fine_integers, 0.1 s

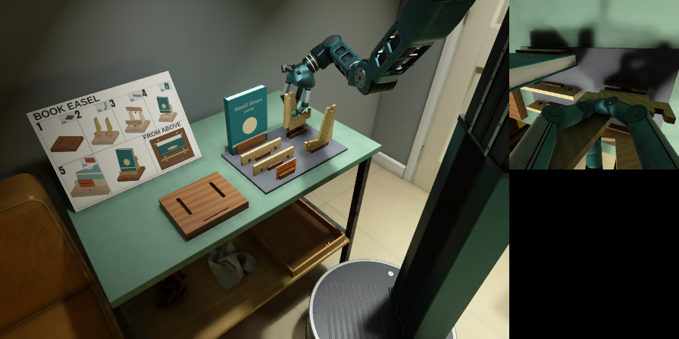R 355 -367 914, 28 25 -93, -93 -15 -32, 3, tips 0 -5 152, 6 4 151, -15 9 151. Base. Camera 376 700 1526, 8 -77 -63, -100 -8 -3
35523,-36743,91370,-21330,17548,-832,278,0,-487,15181,619,358,15148,-1476,852,15069,0,0,0

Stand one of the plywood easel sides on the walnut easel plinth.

35510,-35998,91588,-22313,17029,-1139,1605,0,1645,13754,-1889,-1090,13051,955,-550,13448,23,0,1
